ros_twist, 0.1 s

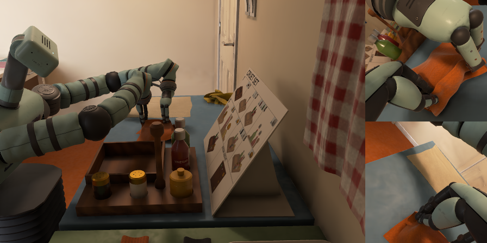R 536 223 39, 0 0 -100, 0 100 0, 0, tips 10 38 103, 18 37 103, 2 45 107. L 625 222 39, 0 0 -100, 1 100 0, 0, tips 14 -32 105, 16 -44 106, 4 -41 105. Base. Camera 693 -913 482, 0 93 -37, 100 -1 -2

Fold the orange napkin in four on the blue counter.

right_twist: {linear: {x: 0.001, y: 0.020, z: -0.028}, angular: {x: 0.00, y: 0.00, z: 0.00}}
right_gripper: {position: 0.000}
right_thumb: {thumb_x: 0.000, thumb_y: 0.000, thumb_z: 0.000}
right_index: {index_x: 0.000, index_y: 0.000, index_z: 0.000}
right_middle: {middle_x: 0.000, middle_y: 0.000, middle_z: 0.000}
left_twist: {linear: {x: 0.000, y: 0.017, z: -0.035}, angular: {x: 0.00, y: 0.00, z: 0.00}}
left_gripper: {position: 0.000}
left_thumb: {thumb_x: 0.000, thumb_y: 0.000, thumb_z: 0.000}
left_index: {index_x: 0.000, index_y: 0.000, index_z: 0.000}
left_middle: {middle_x: 0.000, middle_y: 0.000, middle_z: 0.000}
cmd_vel: {linear: {x: 0.000, y: 0.000}, angular: {z: 0.00}}
